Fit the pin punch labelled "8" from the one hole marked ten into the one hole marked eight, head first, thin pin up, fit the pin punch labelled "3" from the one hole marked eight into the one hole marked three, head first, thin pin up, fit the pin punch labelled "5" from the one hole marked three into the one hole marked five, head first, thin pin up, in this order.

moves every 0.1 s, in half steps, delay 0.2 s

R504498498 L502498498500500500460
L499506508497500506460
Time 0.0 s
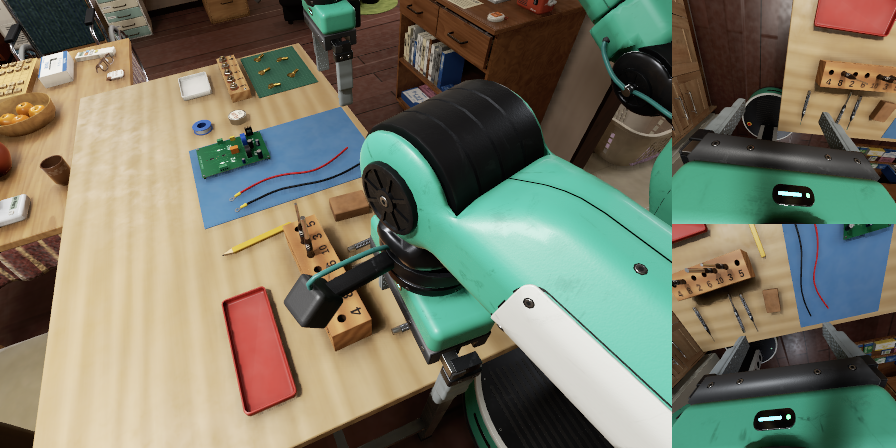C549 R496577398501600500468501595110e571517453 L515586294499600500468500595110e572545221

L494518524495498514460
L488532541492498523460
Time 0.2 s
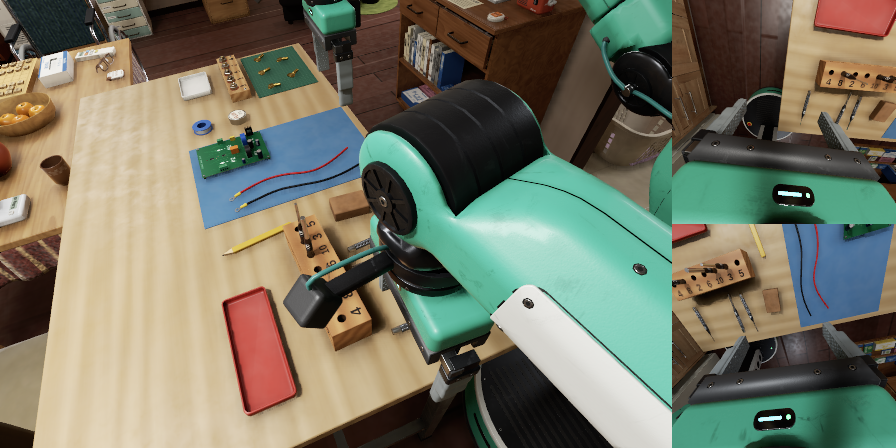C549 R496577398501600500468501595110e571517453 L515586294499600500468500595107e572545221

L483542553489496531460
L483548557487496535474
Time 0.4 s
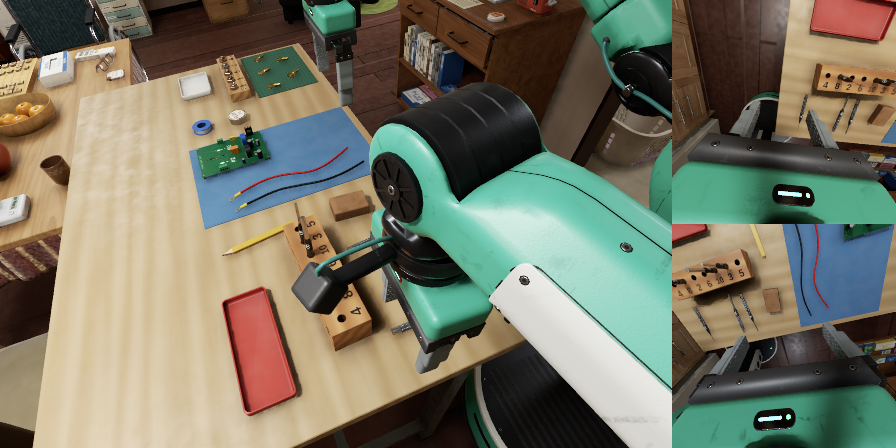C549 R496578397501600500468501595110e571517453 L514589297493600498468500595057e571545223

L483546559487496535500
L481546559487496535500
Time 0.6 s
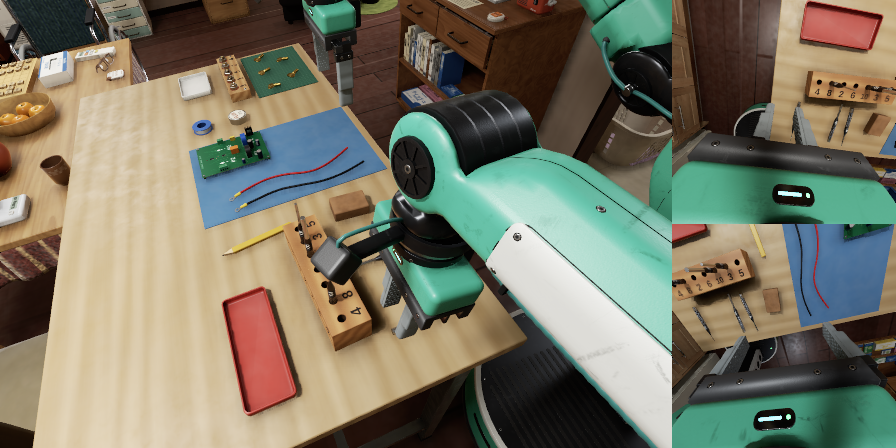C549 R496578398501600499468501595110e571517453 L512594303482598493466500594021e570545226

L481544559487496535500
L481546561487496535500
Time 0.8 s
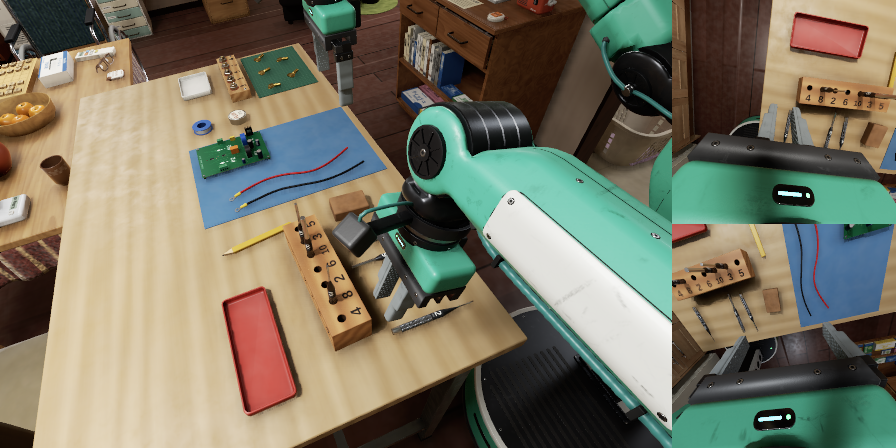C549 R496578398501600499468501595110e571517453 L509599309470595488465501594021e568545231

L483544561487496535500
L483542557487496535500
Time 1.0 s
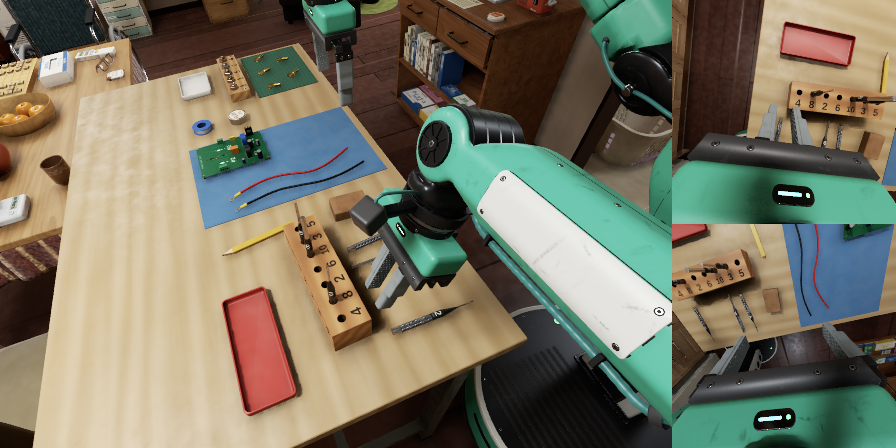C549 R496578397501600500468501595110e571517453 L507604316459590483463501593021e566545238

L485538553487498533500
R502496498 L488530543490498525500
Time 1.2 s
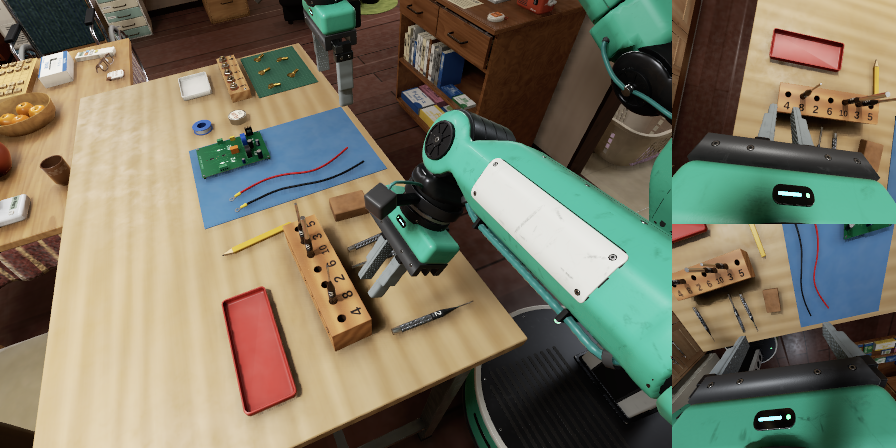C549 R496578398501600500468501595110e571517453 L505609322449583478462501592021e563546246

L493520530494498520500
L497510516497498512500
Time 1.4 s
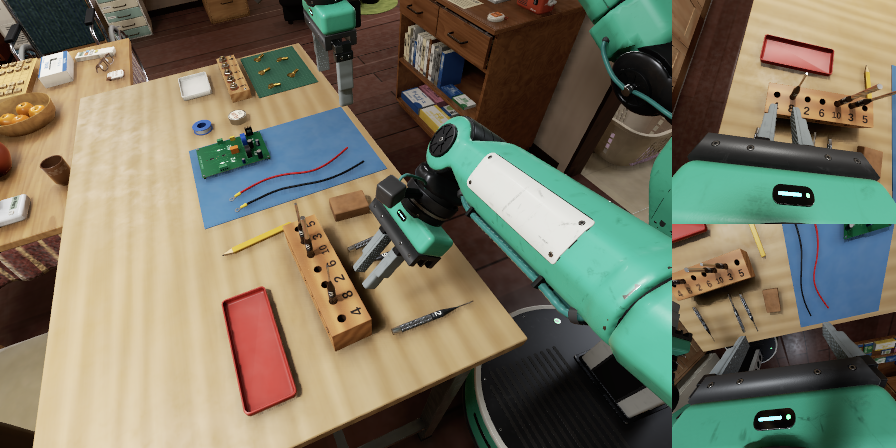C549 R496578398501600500468501595110e571517453 L503613328440575474461501592021e562547254

hold
hold
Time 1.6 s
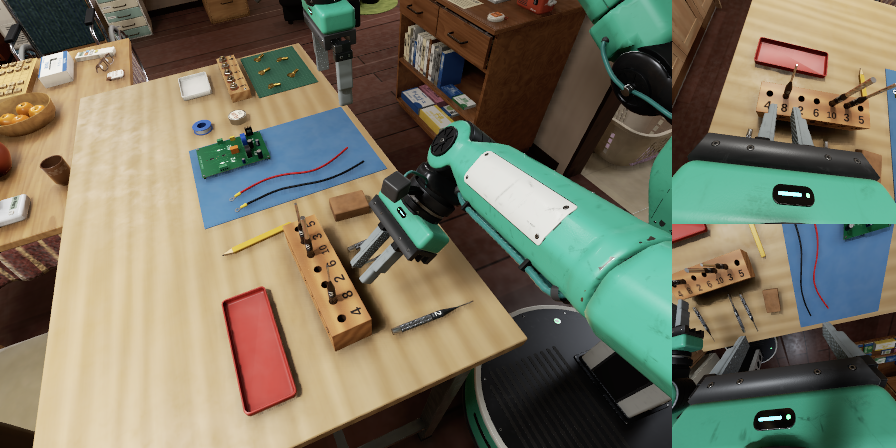C549 R496577398501600499468501595110e570517453 L502615331436571472460500592021e561548260

hold
hold
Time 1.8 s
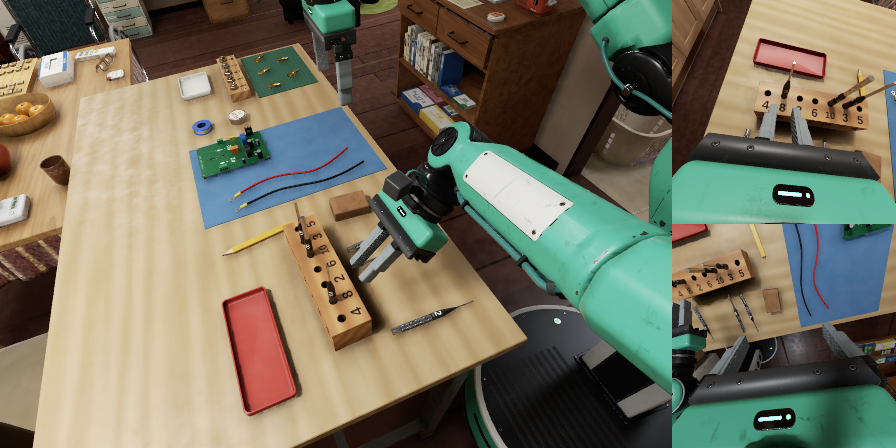C549 R496577397501600500468501595110e570517453 L502615331435571471459500591021e561548261

L504498498
L504498496
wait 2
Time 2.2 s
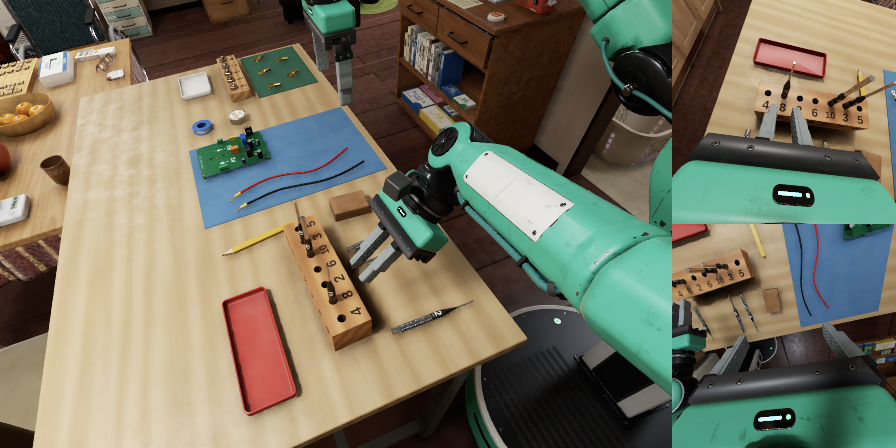C549 R496577398501600499468501595110e570517453 L502615331435571471460500591021e561548261

hold
L488510495
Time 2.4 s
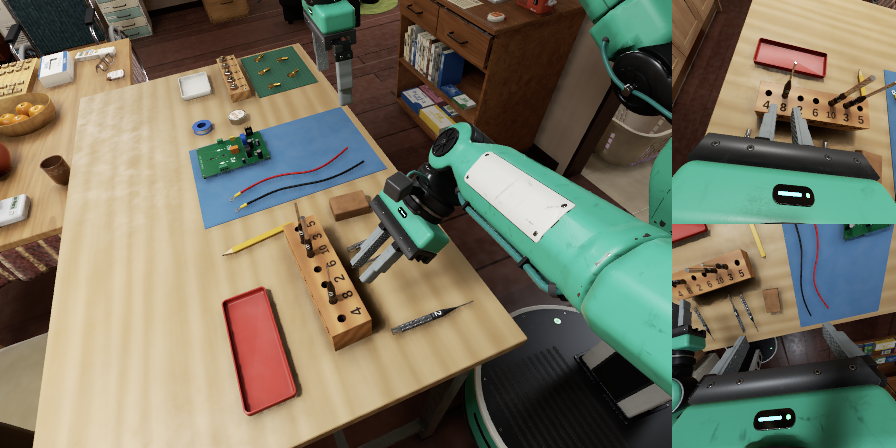C549 R496577398501600499468501595110e570517453 L502615331435571471460500591021e561548261

L475522490
L469526487
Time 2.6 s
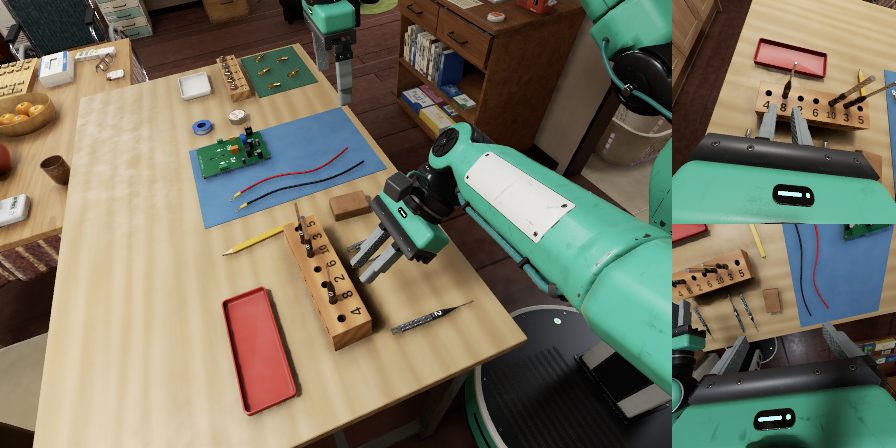C549 R496577398501600499468501595110e570517453 L502615331435571472460500591021e561548261

L471522487
L473518488
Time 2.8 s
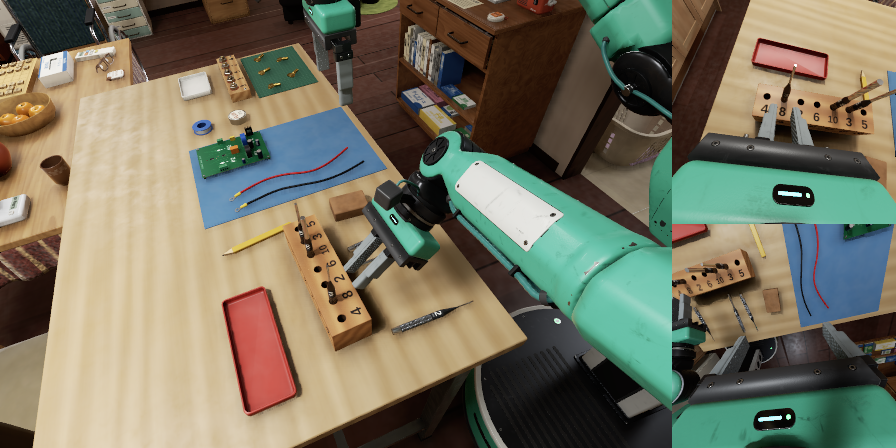C549 R496577398501600499468501595110e570517453 L499618329435571471459500591021e560550261

L475516486
L477512488
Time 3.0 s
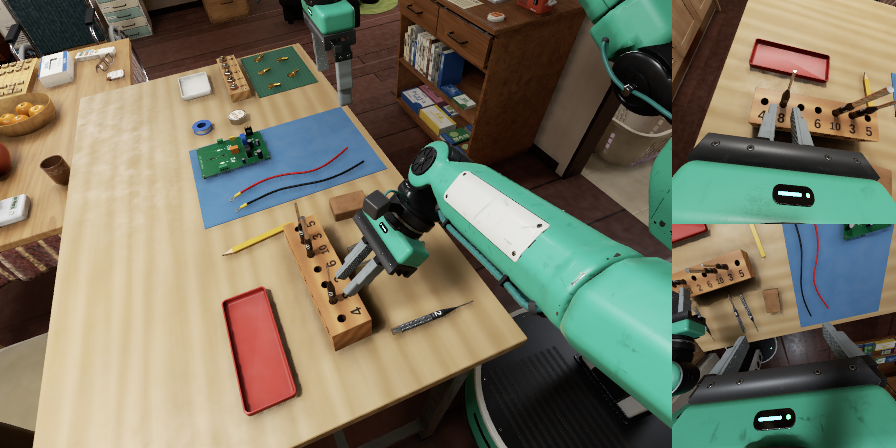C549 R496577397501600499468501595110e570517453 L495621328436571471459500591021e560552261

L483510488
L491504493
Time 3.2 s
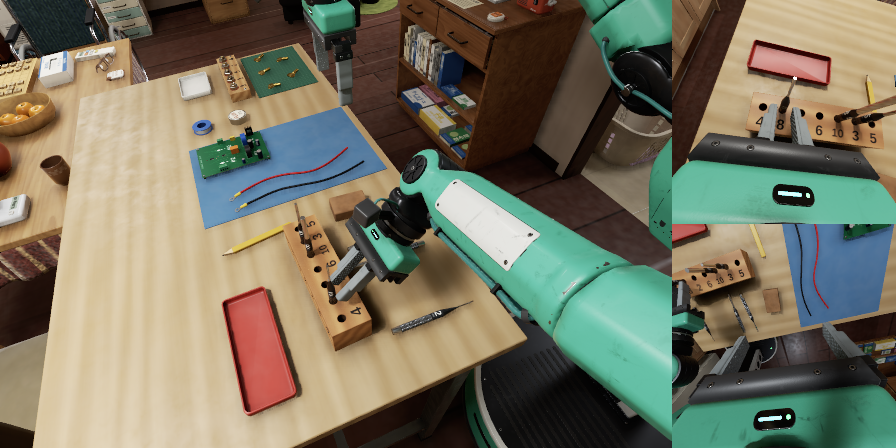C549 R496577398501600499468501595110e570517453 L493622327435571471459500591021e560553261

hold
hold
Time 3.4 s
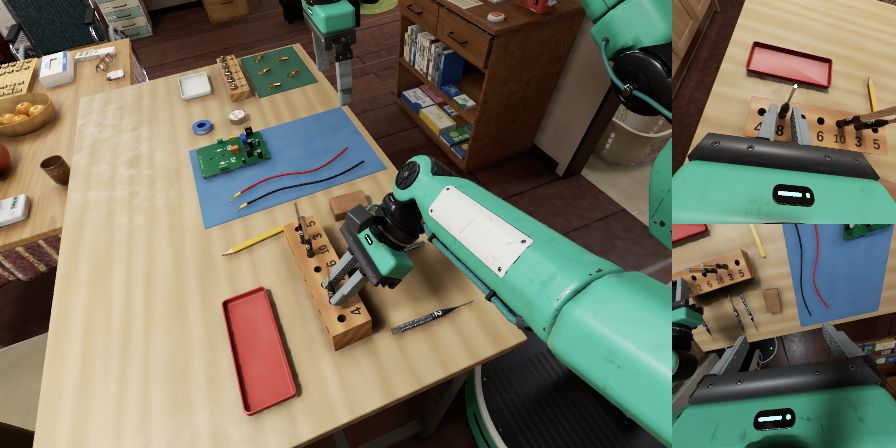C549 R496577397501600499468501595110e570517453 L490624326435571471459500591021e560554261

L504498498500500500479
hold
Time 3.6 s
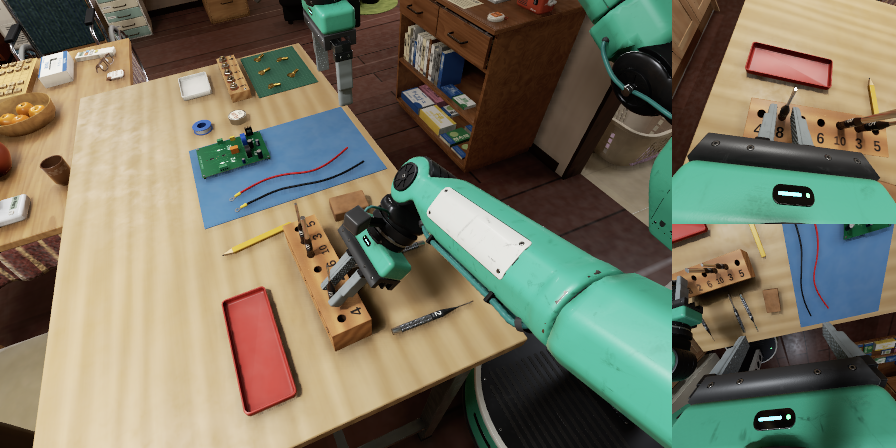C549 R496577397501600499468501595110e570517453 L490624326435571471460500591021e559554261

hold
hold
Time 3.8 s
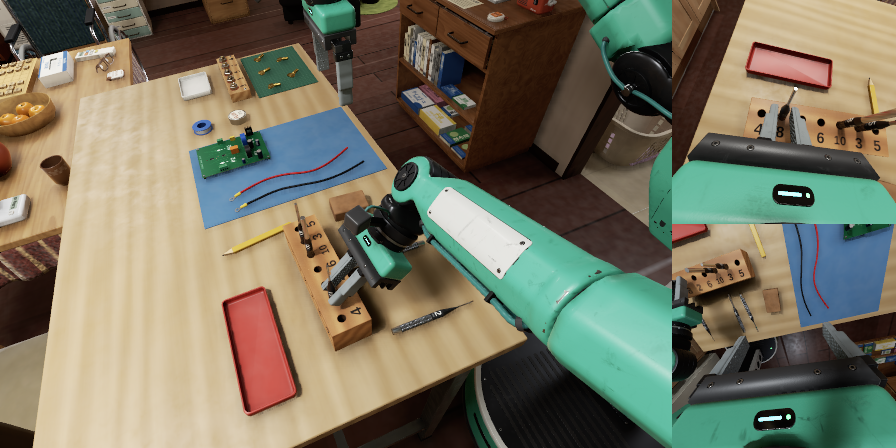C549 R496577398501600499468501595110e570517453 L490624326435571471460500591011e559554261

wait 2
L502480500
L502460500
L502442498
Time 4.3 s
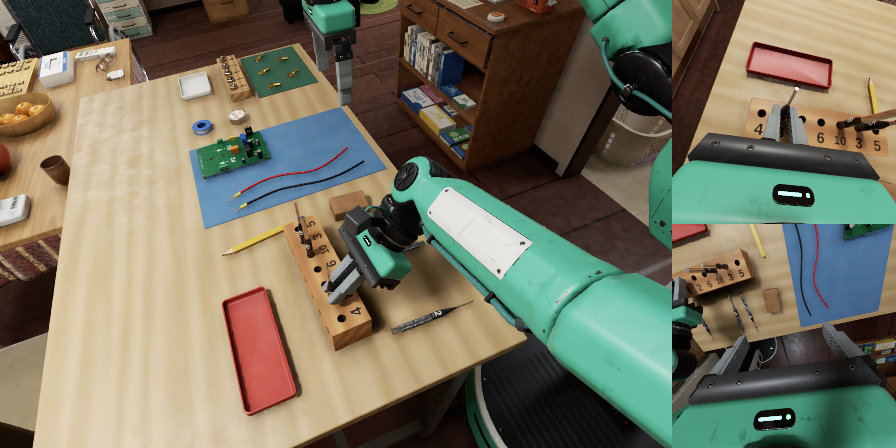C549 R496577398501600499468501595110e570517453 L490624326435571471460500591011e559554260

R504500496500500502460 L502436498
R502512482497500510460 L502438498
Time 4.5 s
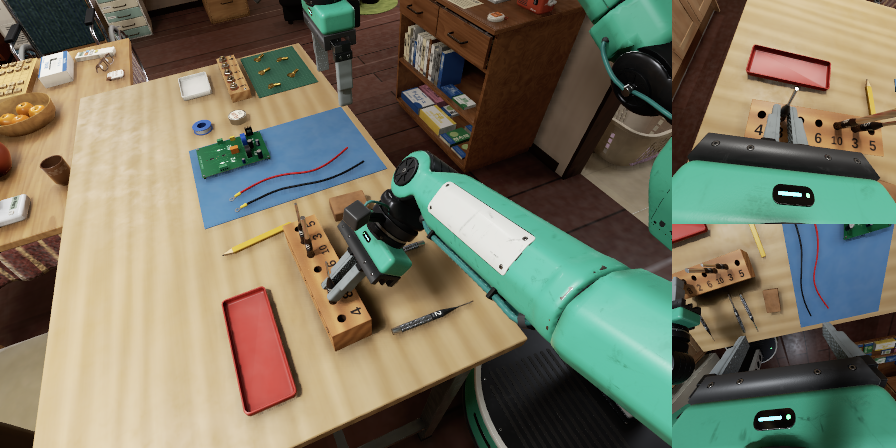C549 R496577397501600499468501595110e570517453 L490620326436571471459500591011e560552260

R499528464492498517460 L504444496
R497546446490496525460 L513460485500506500500
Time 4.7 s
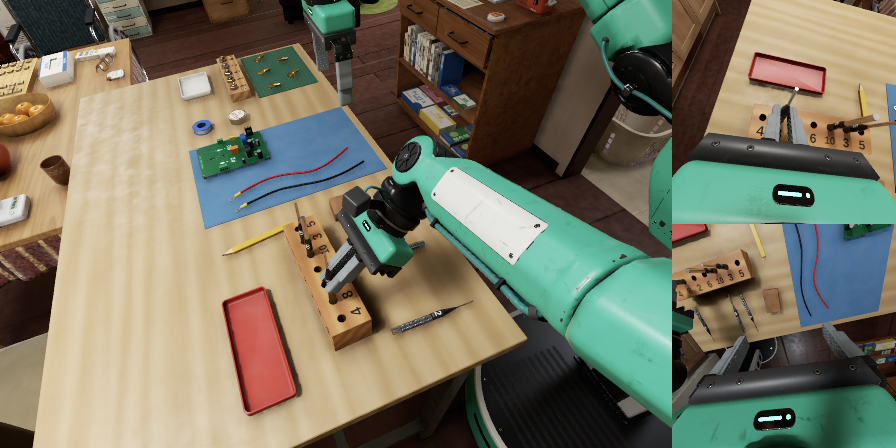C549 R496578397500600499468501595107e571517453 L490614326436571472460500592011e561549259

R496558431487496531460 L525476470500514500500
R497562423487496535475 L538490453500524500500
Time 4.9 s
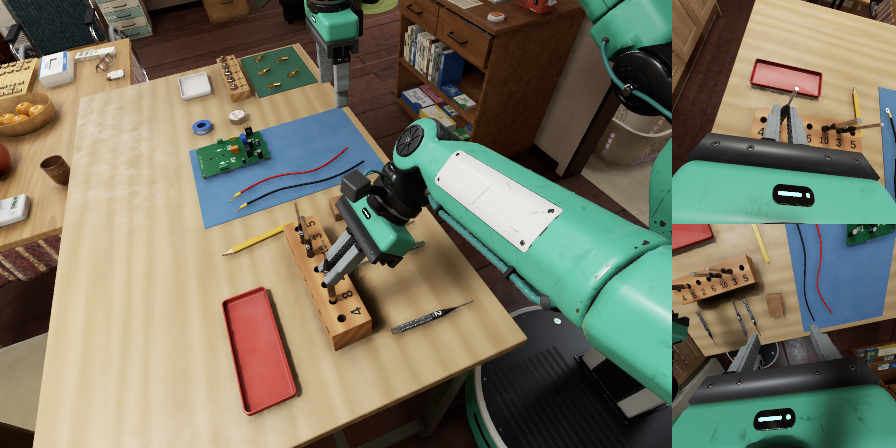C549 R495581394495600497467501594067e571518454 L490608326436571471460500591011e561546259

R497562423487496537500 L549494440500530500500
R499560424485496539500 L556498433500532500500
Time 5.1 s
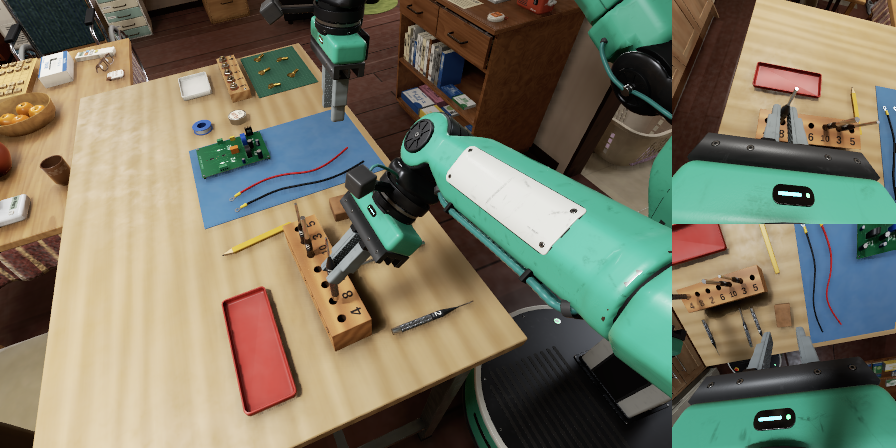C549 R495587388484598493466501594026e570520454 L493606324434571474464500593011e563543254

R499560424485496539500 L558498431500534500500
R499560424485494537500 L558498433500534500500
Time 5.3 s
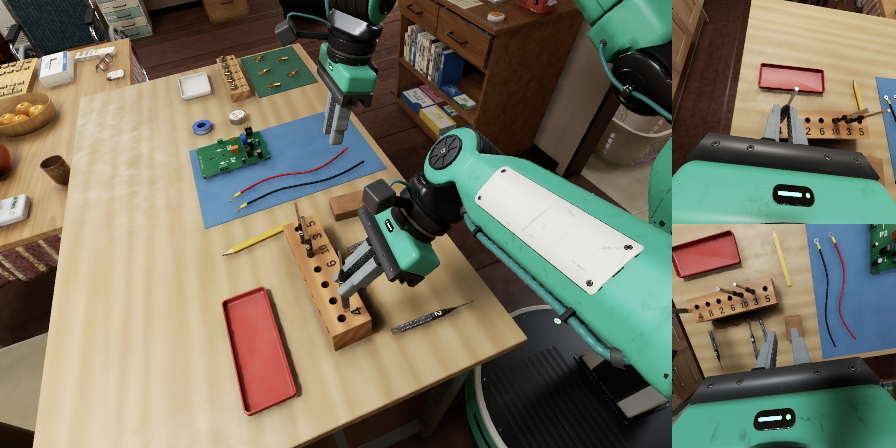C549 R494594380472595489465501594021e569520454 L497605318432571482474500597011e565541243

R499560426485494535500e449514467 L558498433500534500500
R500556430487494533500e442534475 L553500440500530498500
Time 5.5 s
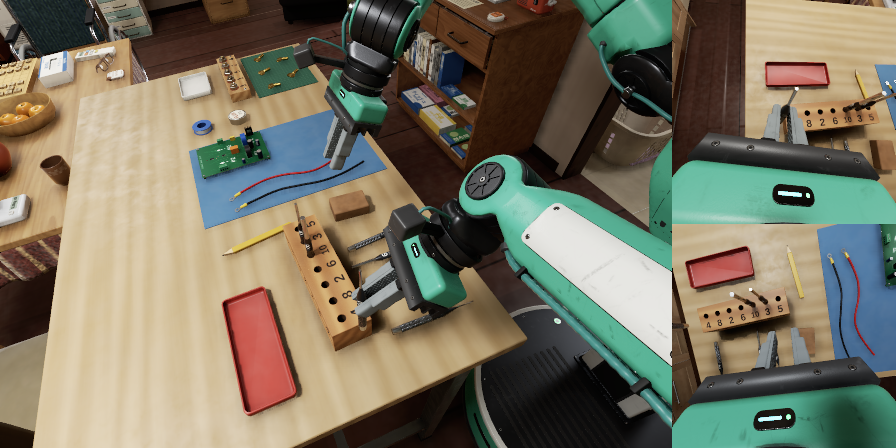C549 R493600372459590484464500593021e567520452 L503605311430570490486500599011e569540231

R501548438487496529500e441550481 L545500450500526498500
R502536454490496521500 L533500465500520500500
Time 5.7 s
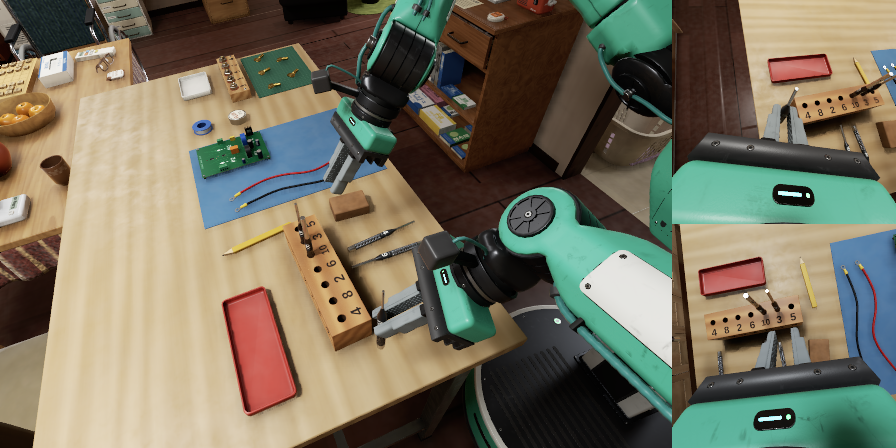C549 R492606364448583479462500593021e562521449 L509605304429570499499500600011e575539220

R501522470493498515500 L522498476500512500500
R501508484 L513498489500506500500
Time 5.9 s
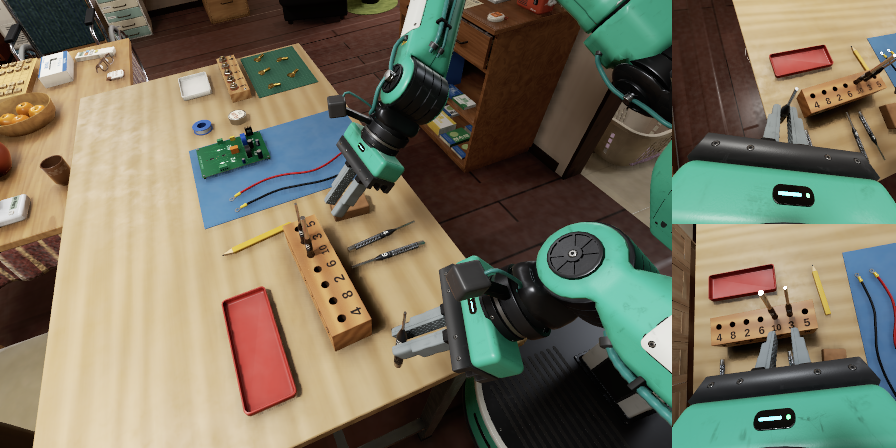C549 R492612358440576475461500592021e556525447 L514605298430571506508500600011e580539211

R501502494498500504500
R502498498
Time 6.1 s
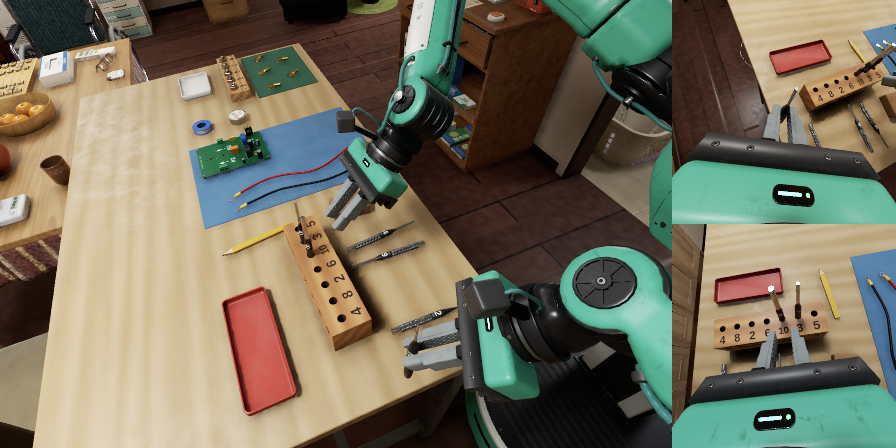C549 R492614354436572472460500592021e553529447 L516605296430571510514500599011e584540207

L502498498
hold
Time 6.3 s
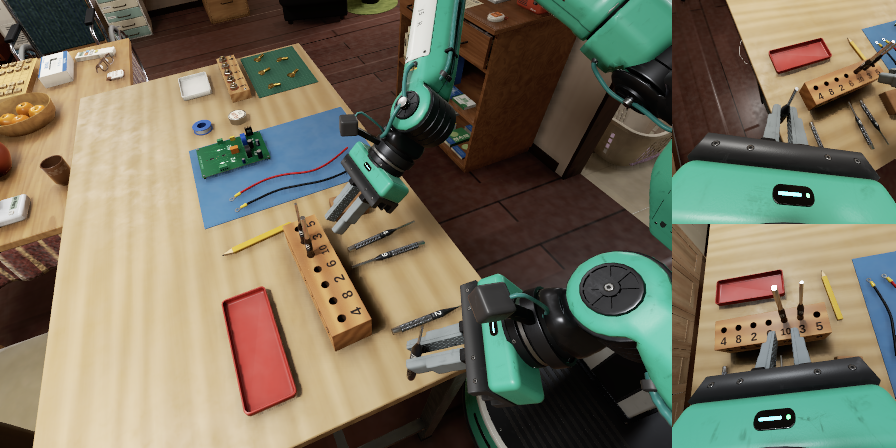C549 R492615354435571472460500592021e552530446 L516605295430571510515500599011e584540206

hold
hold
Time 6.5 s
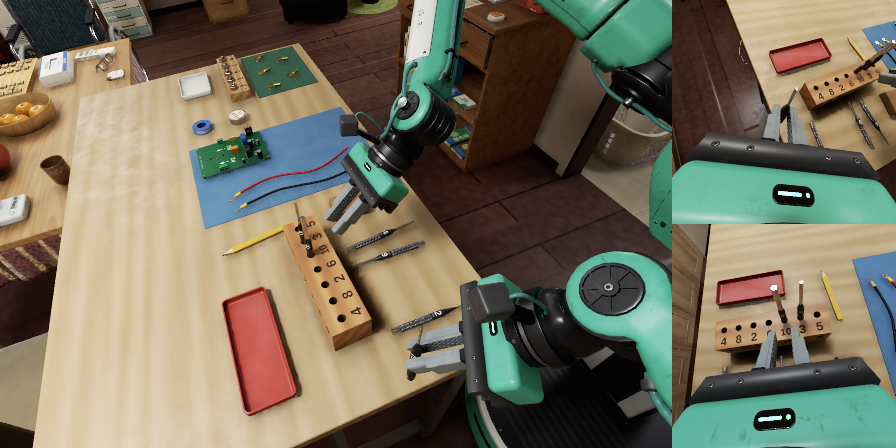C549 R492615354435571472460500592021e552531447 L516606295430571510515500599011e584540206

R504496498
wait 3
R489512493
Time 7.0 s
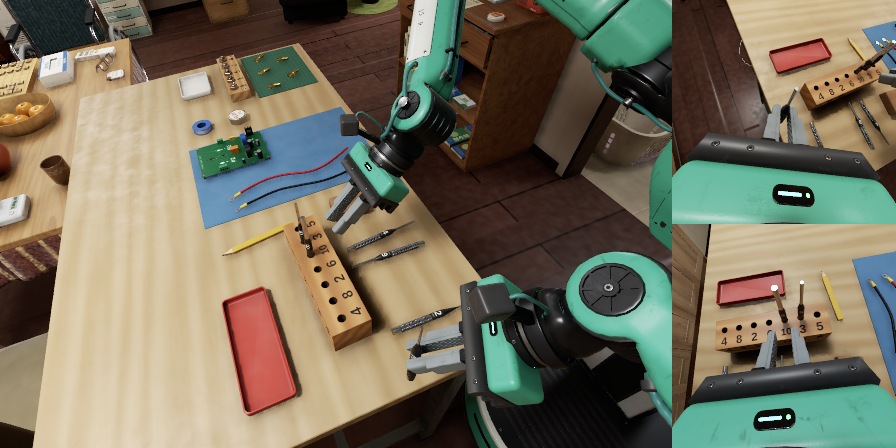C549 R492615354435571472460500592021e552531447 L516606295430571510514500599011e584540206

R475524488
R467530485
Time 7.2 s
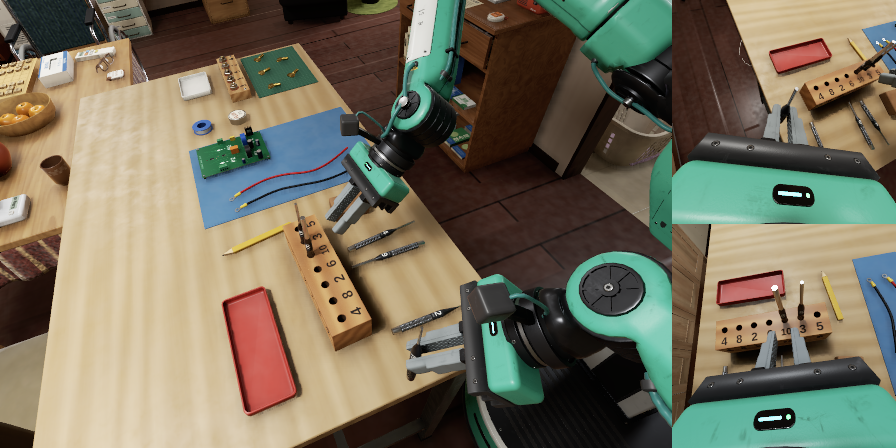C549 R492615354435571472460500592021e552531447 L516606295430571510514500599011e584540206

R469524485
R473520486
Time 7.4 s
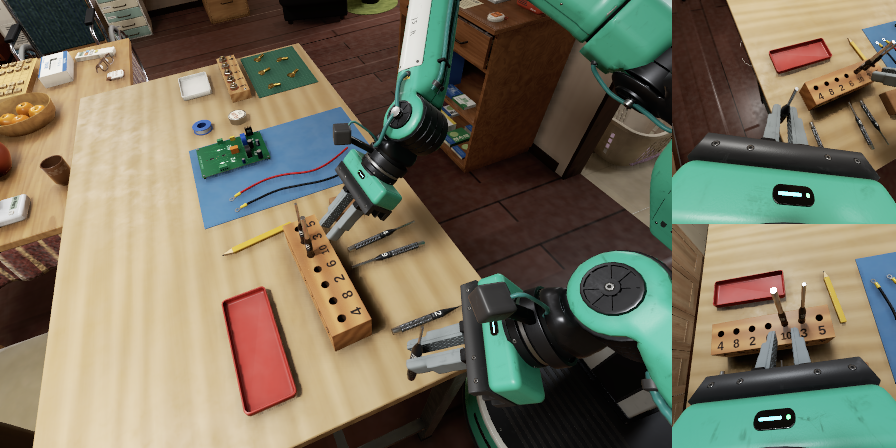C549 R488618352435571472460500592021e549531444 L516605295430571510514500599011e584540206

R477514488 L504496498
R479512488
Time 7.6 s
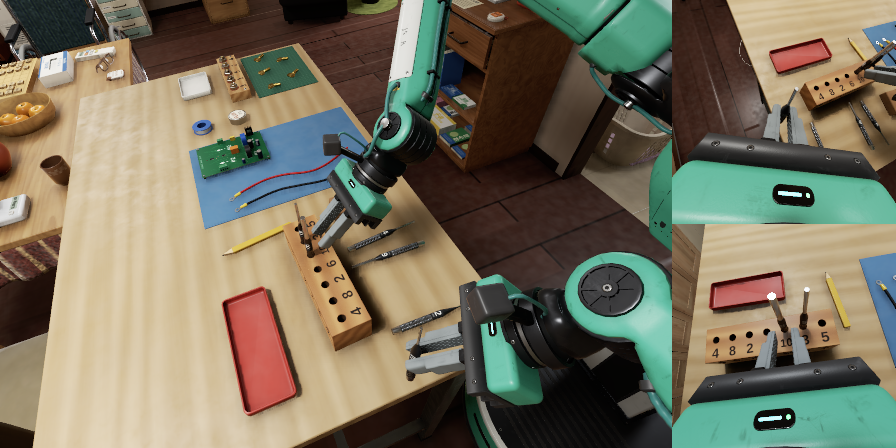C549 R485621351435571472460500592021e546533442 L516606295430571510514500599011e584540206

R481510488
hold
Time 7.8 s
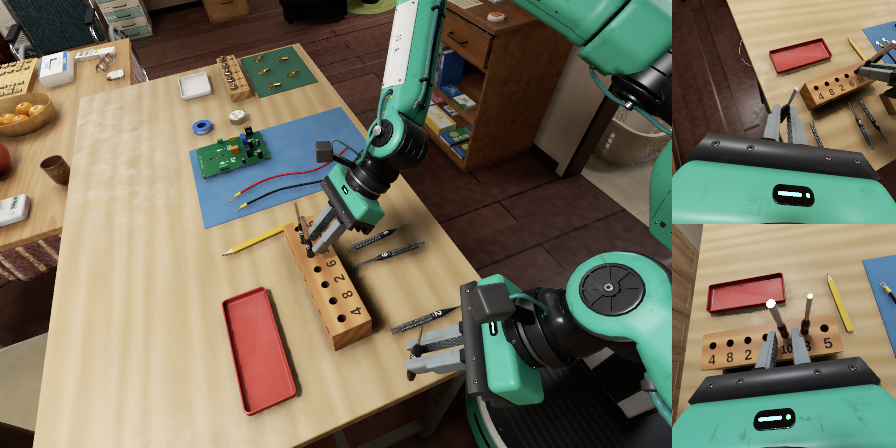C549 R482623350435571472460500592021e544533439 L516605295430571510514500599011e584540206

R498500498
hold
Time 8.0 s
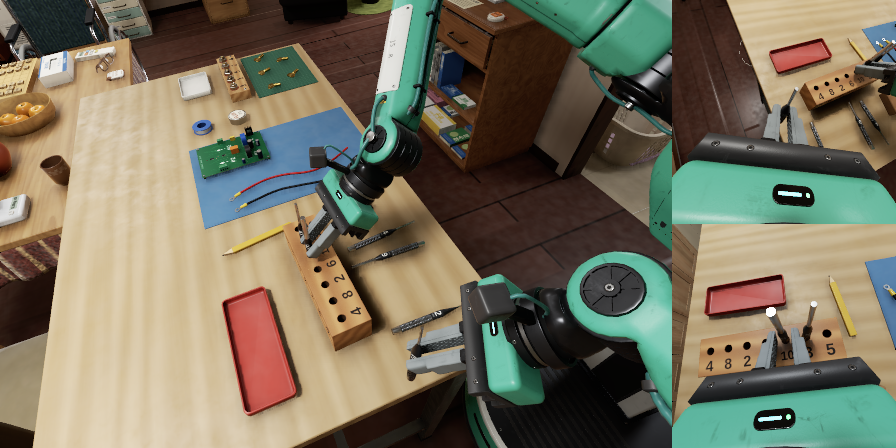C549 R480624349435571472460500592021e543534437 L516605295430571510514500599011e584540206

R502496500500500500479
hold
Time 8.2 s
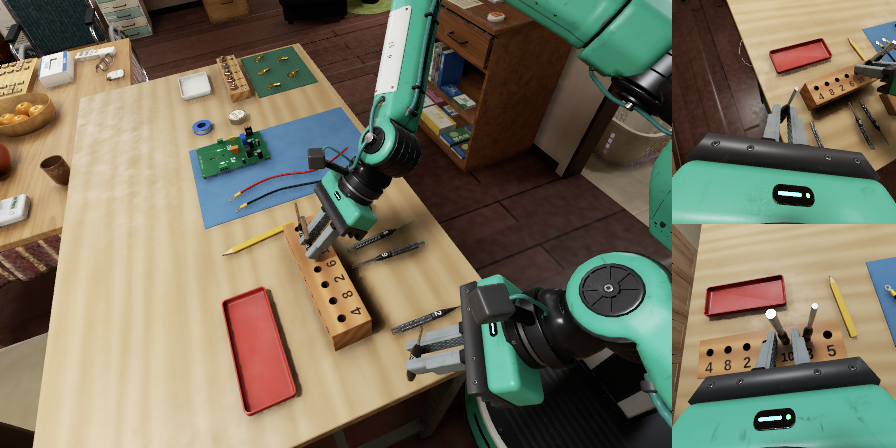C549 R480624349435571472460500592021e542534437 L516605295430571510515500599011e584540206

R502498498
hold
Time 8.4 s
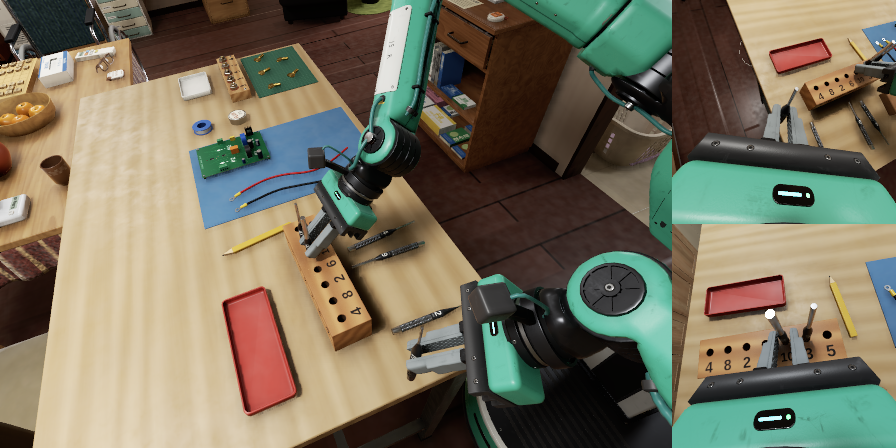C549 R480624349435571472460500592012e542534437 L516605295430571510514500599011e584540206

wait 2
R502478498
R502454500
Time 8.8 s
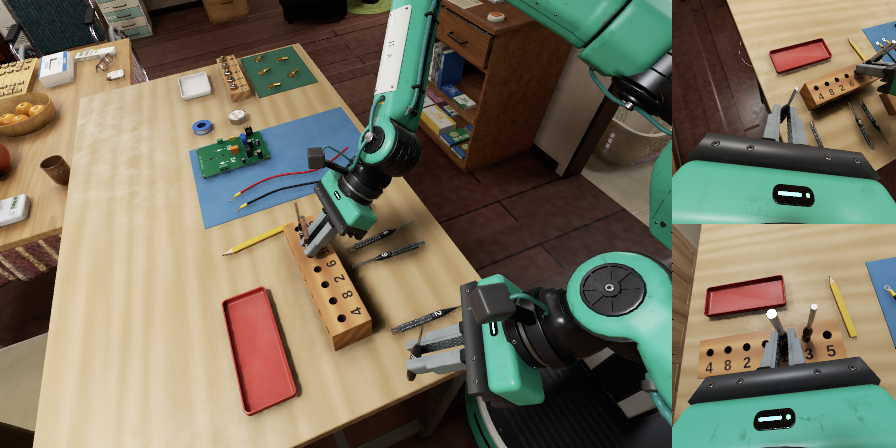C549 R480624349435571472460500592011e542534437 L516605295430571510514500599011e584540206

R502436500
R504432498
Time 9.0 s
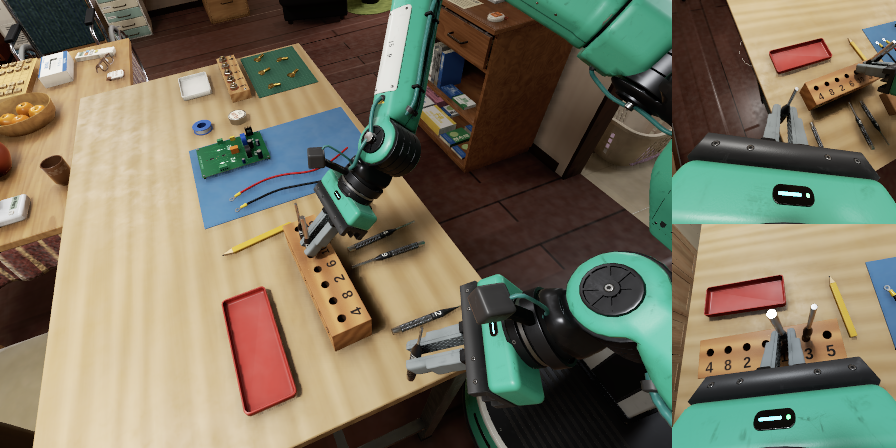C549 R480623349435571472460500592011e543533437 L516605295430571510514500599011e584540206

R504436496
R505444490
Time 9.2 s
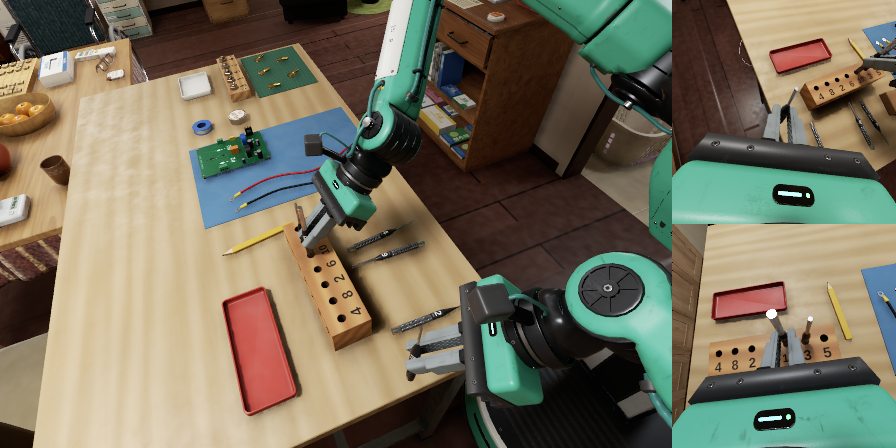C549 R480617349436571471460501592011e546529438 L516605295430571510515500599011e584540206

R515464471
R526484450
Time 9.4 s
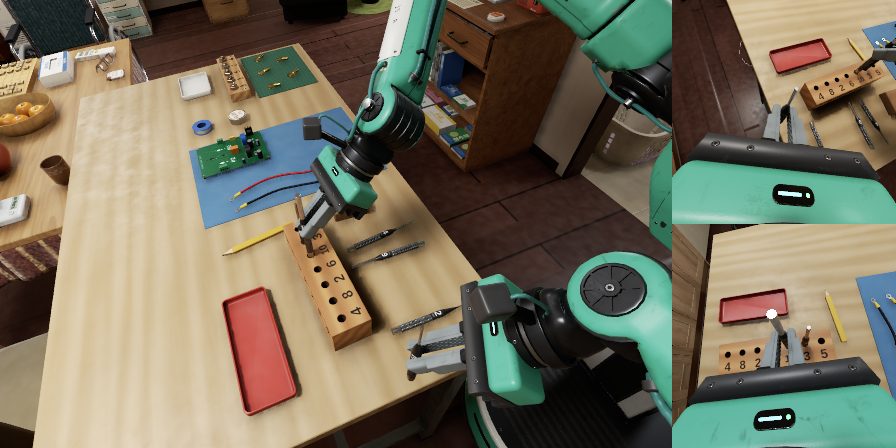C549 R480610348435571472460500592011e548525438 L516605295430571510514500599011e584540206

R536496431e466500453
R541500421e458512448
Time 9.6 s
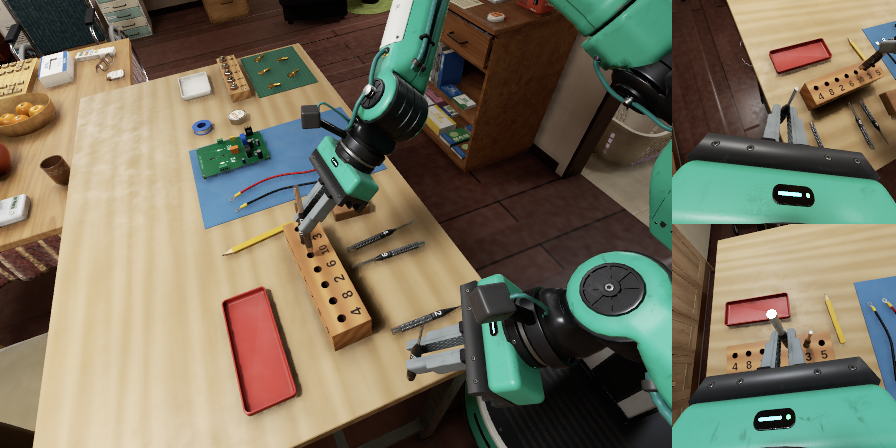C549 R481606346435571472460500592011e549522436 L516605295430571510514500599011e584540206

R539502425e463508445
R532504439
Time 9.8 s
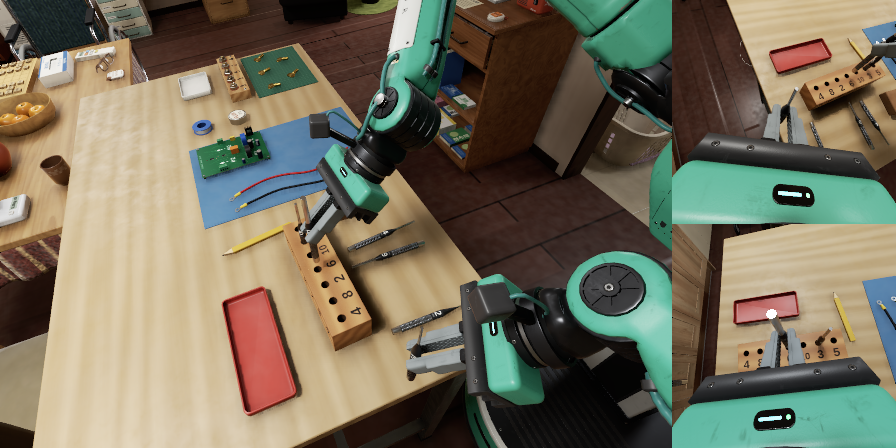C549 R483606342435571472460500592011e546521431 L516605295430571510514500599011e584539206

R518510459
R506516476
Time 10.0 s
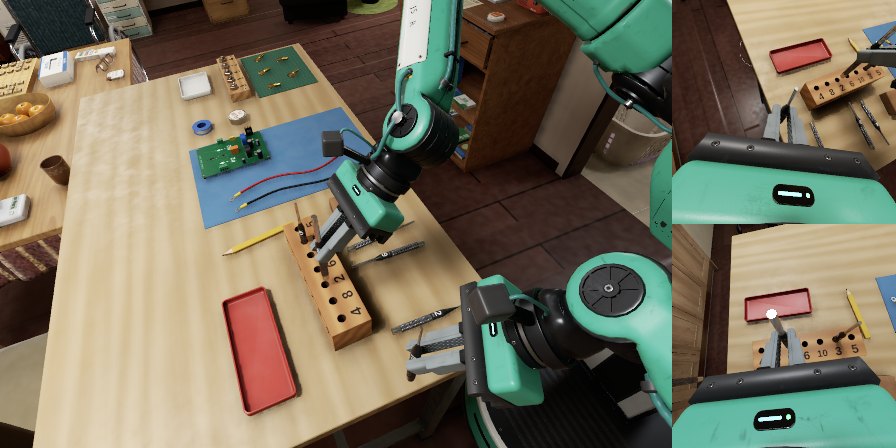C549 R488606332435571472460500592011e542522426 L516606295430571510514500599011e584540206

R501514492
R500504498
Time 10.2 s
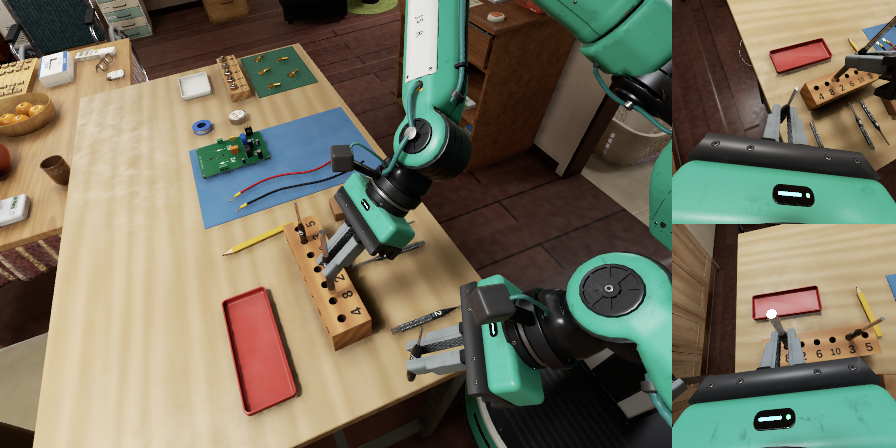C549 R490607327435571472460500592011e540522421 L516605295430571510514500599011e584540206

hold
hold
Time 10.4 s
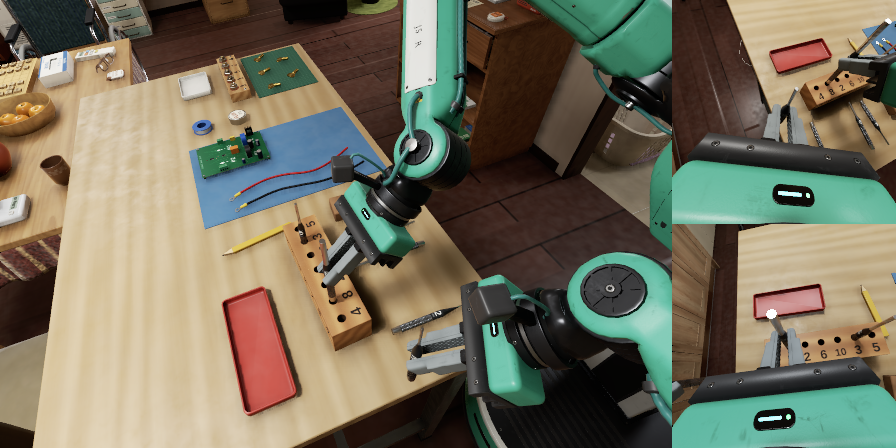C549 R490609326435571472460500592011e539523420 L516605295430571510515500599011e584540206

R504500500
R504502502
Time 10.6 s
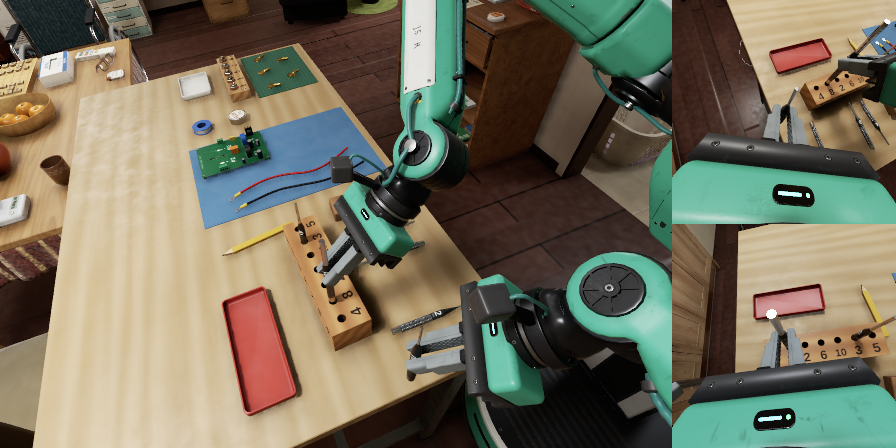C549 R490609326435571472460500592011e539523420 L516605295430571510514500599011e584540206

R502504502
R502506500
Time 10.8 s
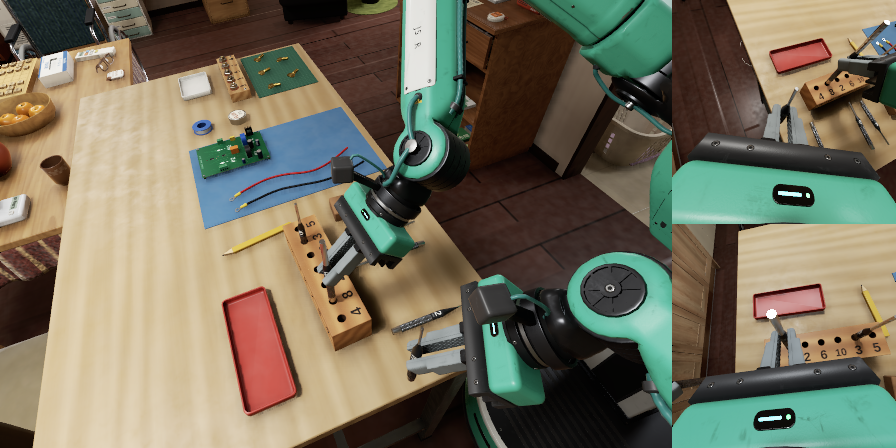C549 R490610326435571472460500592011e539523420 L516605295430571510514500599011e584540206

R502508500
R504512500
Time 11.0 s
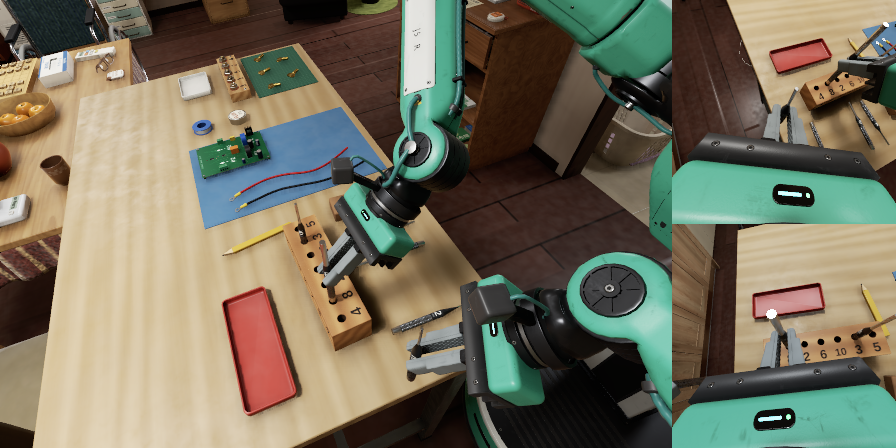C549 R490610326435571472460500592011e539523420 L516605295430571510514500599011e584540206

R504516500
R504522498
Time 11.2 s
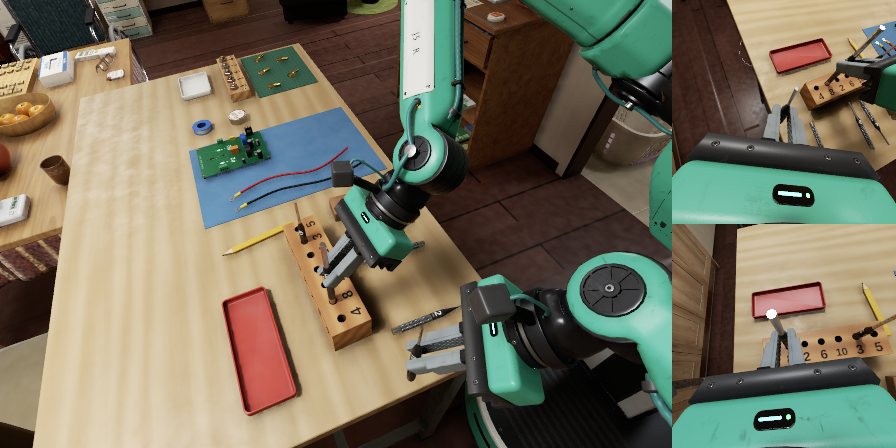C549 R490612326435571472460500592011e538524420 L516605295430571510514500599011e584540206

R502528498
R502534500
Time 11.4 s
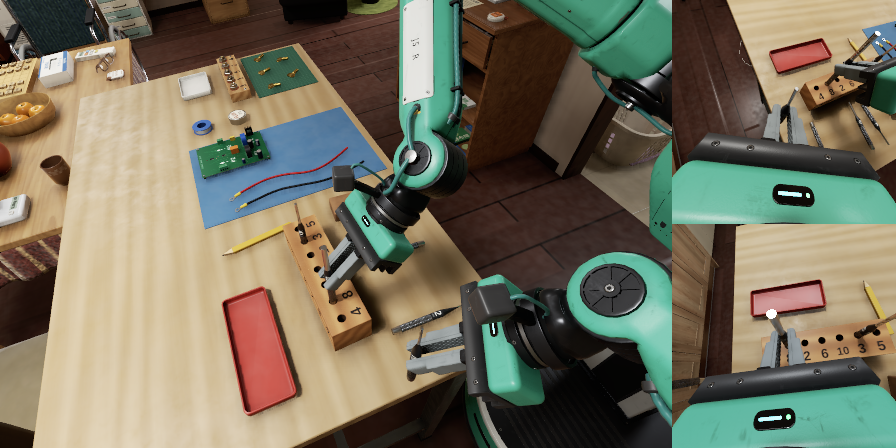C549 R490614326435571472460500592011e537525419 L516605295430571510514500599011e584540206

R502532500
R504528500
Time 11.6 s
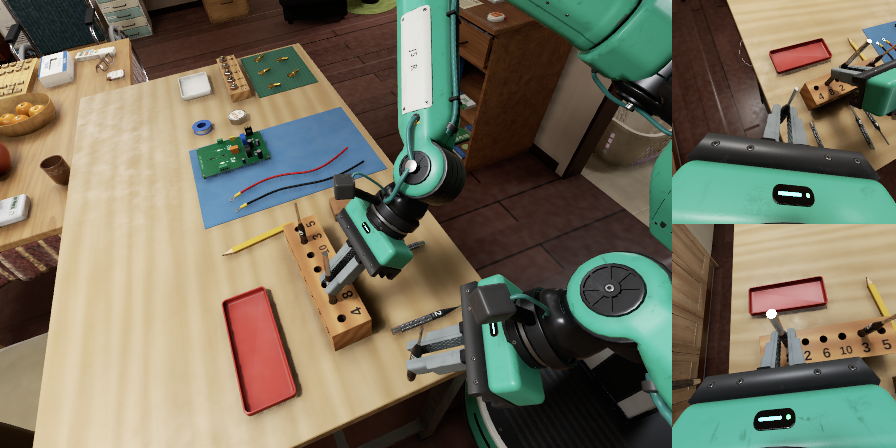C549 R490617326435571472460500592011e536527419 L516605295430571510514500599011e584540206

R504522500
R504514500
